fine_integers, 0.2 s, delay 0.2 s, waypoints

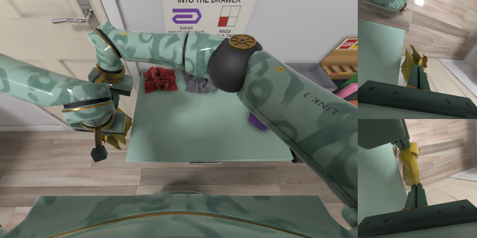R 452 228 882, -15 30 -94, 1 95 31, 3. L 345 224 880, 15 30 -94, -3 95 30, 3. Base. Head 0 60. Camera 168 0 1271, 50 0 -87, 0 -100 0
45165,22809,88170,171,-29549,-4632,302,34541,22416,88016,-141,29540,4597,255,0,0,0,-13,10518

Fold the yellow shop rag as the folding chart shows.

44434,22189,84633,263,-29634,-4429,199,33873,21785,84429,-188,29558,4475,60,1,41,0,-13,10532
